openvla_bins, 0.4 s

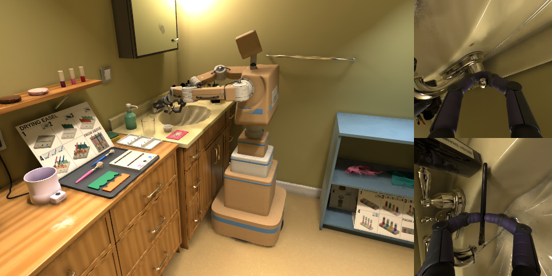R -275 -215 2087, -66 55 51, 73 63 28, 3, tips 0 -10 130, 0 10 130. L -372 -225 1961, -66 24 71, -74 -6 -67, 0, tips 0 6 145, 0 -4 145. Base. Camera 640, -1 -91 -41

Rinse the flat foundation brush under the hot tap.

131 129 127 128 128 128 0 128 128 128 128 128 128 128 128 128 128 128 128 0 128 128 128 128 128 128 128 128 128
